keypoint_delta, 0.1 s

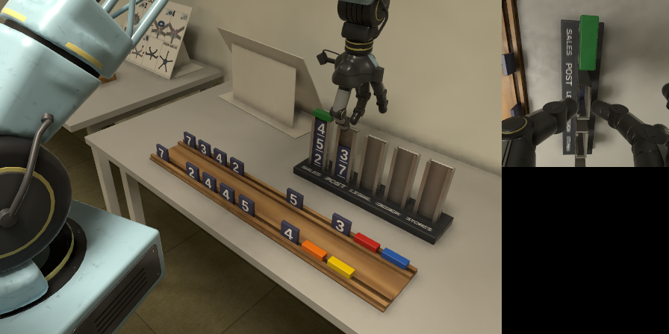R 243 482 914, 4 100 5, 70 -7 72, 16, tips 0 -21 174, 30 102 172, 0 18 176, -30 103 172. Camera 678, 0 56 83, 100 0 0

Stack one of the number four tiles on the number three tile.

R500500500497500497503499503t500499501i500518488m500503501r500516489
